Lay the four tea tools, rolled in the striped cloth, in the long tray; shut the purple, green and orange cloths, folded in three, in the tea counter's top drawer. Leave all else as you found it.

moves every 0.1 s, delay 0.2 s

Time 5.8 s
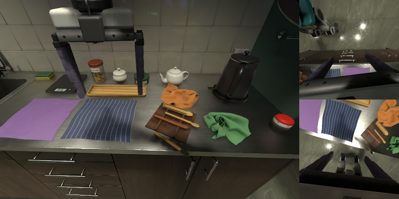C538 R477548321500600500600500508128e543494294 L386554282500600500400500492128e375499205 E495538

B500500578
B500500581
B500500582
B500500583
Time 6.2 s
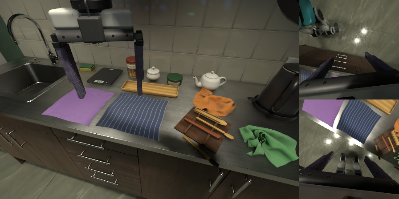C538 R477549321500600500600500508128e543494294 L386554282500600500400500492128e375499205 E495538

B500500583
B500500583
B500500582
B500500580
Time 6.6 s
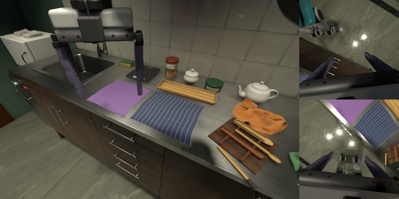C538 R477548321500600500600500508128e543494294 L386554282500600500400500492128e375499205 E495538

B500500578
B500500575
B500500572
B500500568
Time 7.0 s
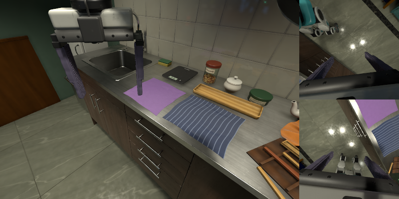C538 R477548321500600500600500508128e543494294 L386554282500600500400500492128e375499205 E495538

B500500563
B500500558
B500500553
B500500547
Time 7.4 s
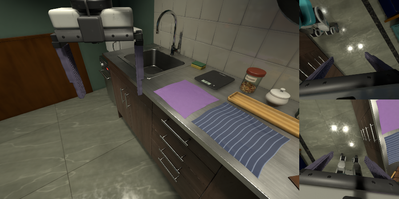C538 R477548321500600500600500508128e545494293 L386554282500600500400500492128e375499209 E495538

B500500541
R501500501 B500500535
L500499501 B500500528
B500500521
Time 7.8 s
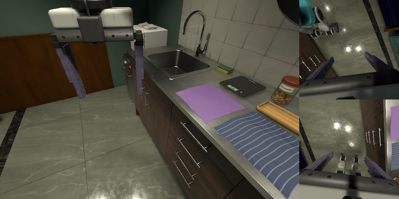C538 R477548321500600500600500508128e544494293 L386554282500600500400500492128e375499207 E495538

L501500501 B500500513
R501500500 B500500506
B504500502
B513500500
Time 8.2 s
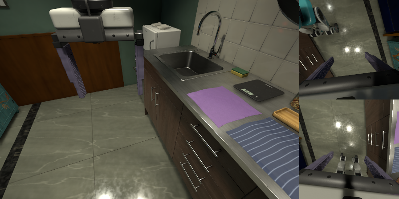C538 R477548321500600500600500508128e545494293 L386553283500600500400500492128e375499209 E495538

B525500499
B537500499
B547500500
B555500500
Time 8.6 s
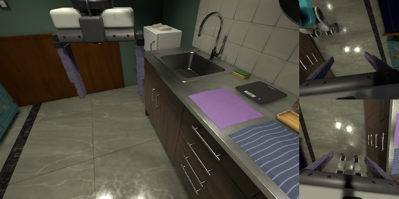C538 R477548321500600500600500508128e545494296 L386553283500600500400500492128e375499212 E495538

B560500500
B563500500
B564500500
B563500499
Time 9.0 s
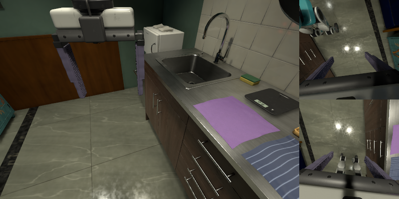C538 R477548321500600500600500508128e546494293 L386553283500600500400500492128e375499209 E495538

B559500499
B553500500
B546500500
B536500500
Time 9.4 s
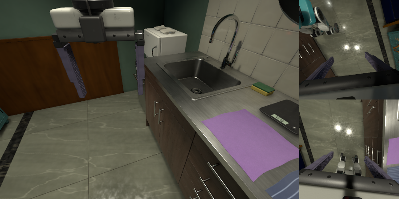C538 R477549321500600500600500508128e545494295 L386553282500600500400500492128e375498212 E495538

R500499499 B525500500
B513500500
B504500497
B501500488
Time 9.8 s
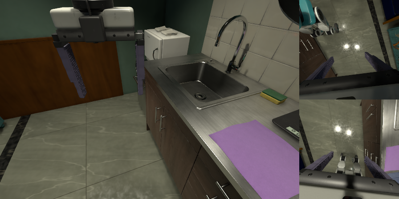C538 R477549321500600500600500508128e546494293 L386553282500600500400500492128e375498209 E495538

B504500475
L501500502 B507500463
L501501503 B510499452
R502500501 B512499443
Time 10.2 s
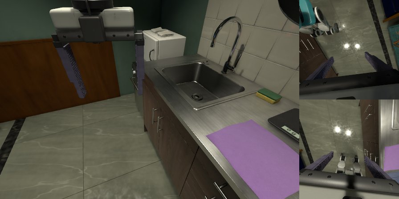C538 R477548321500600500600500508128e547494293 L386553283500600500400500492128e375499212 E495538

B513499435
L501500501 B513500429
B514499426
B514499425
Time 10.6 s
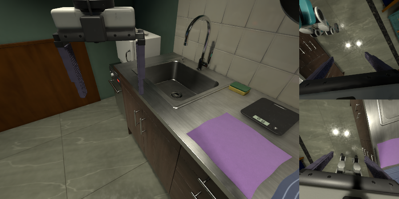C538 R478548321500600500600500508128e548494292 L387553283500600500400500492128e375498214 E495538

B514499426
B513499429
B512499435
B511500442
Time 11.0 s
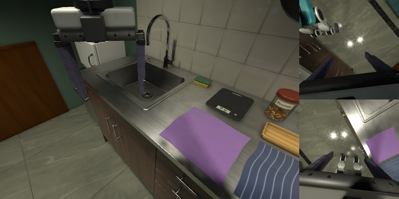C538 R478548321500600500600500508128e548494292 L387553283500600500400500492128e375498214 E495538

B509500451
B507500462
R499500499 B505499475
L499499499 B502500487
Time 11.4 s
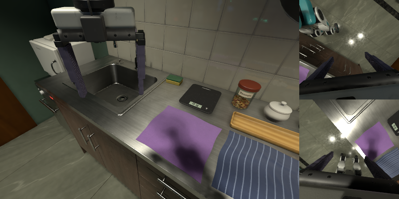C538 R477548321500600500600500508128e546494293 L387554283500600500400500492128e375498210 E495538

R499500499 L499500498
L499500498 B500500499
B501500497
B501500495
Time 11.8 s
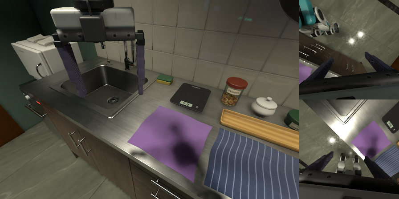C538 R477548321500600500600500508128e546494293 L387553283500600500400500492128e375498209 E495538

B502500493
B502500492
B502500490
B502500489
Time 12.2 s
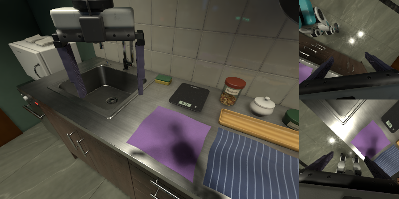C538 R477548321500600500600500508128e546494293 L387553283500600500400500492128e375498210 E495538

R500500500 L500500500 B502500487
B502500486
B503500485
B503500485
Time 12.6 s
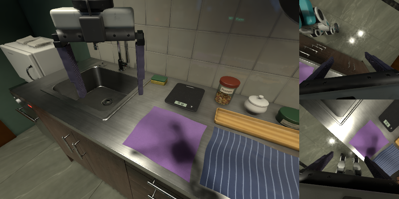C538 R477548321500600500600500508128e546494293 L387553283500600500400500492128e375498210 E495538

B503500484
B503500483
B503500483
B503500483
